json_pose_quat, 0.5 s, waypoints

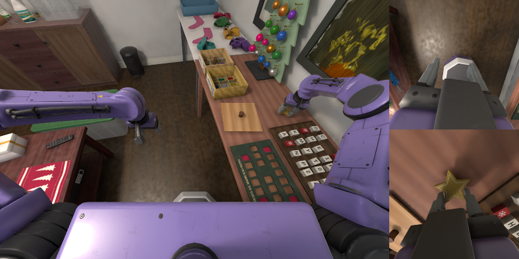R 602 -524 779, 13 -6 -99, -39 -92 0, 47. L 416 190 879, 17 0 -98, 0 -100 0, 66. Base. Head 0 58. Camera 120 -1 1362, 53 0 -85, 0 -100 0
{"right": {"position": [0.602, -0.524, 0.779], "rotation": [0.014, 0.977, -0.201, 0.071], "gripper": 0.047}, "left": {"position": [0.416, 0.190, 0.879], "rotation": [0.000, 0.996, 0.000, 0.087], "gripper": 0.066}, "base": [0.000, 0.000, 0.000], "head": [-0.001, 1.014]}

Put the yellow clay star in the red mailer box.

{"right": {"position": [0.564, -0.440, 0.857], "rotation": [0.015, 0.977, -0.201, 0.070], "gripper": 0.042}, "left": {"position": [0.415, 0.192, 0.879], "rotation": [0.001, 0.996, 0.000, 0.088]}, "head": [-0.003, 1.013]}
